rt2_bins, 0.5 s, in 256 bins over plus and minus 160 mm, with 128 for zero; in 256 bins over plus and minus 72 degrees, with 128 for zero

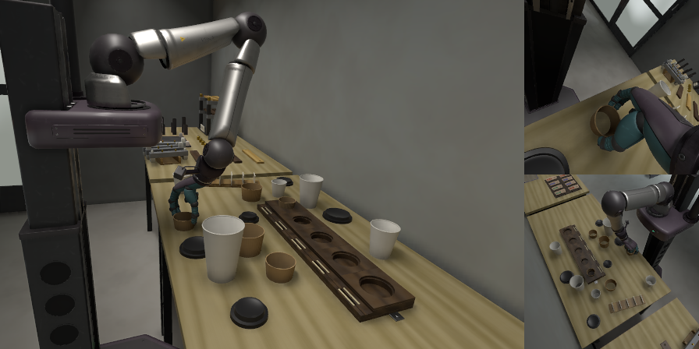R 217 4 37, 0 0 -100, -49 87 0, 64, tips 15 7 125, 24 85 125, 6 87 125, -10 40 66, -21 39 59. Base. Camera 68 -852 448, 39 87 -30, 92 -39 7

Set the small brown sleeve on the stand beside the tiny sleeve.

0 128 128 127 128 128 128 140 128 133 128 128 125 128 128 126 128 128 128 126 129 128 125 128 128 128
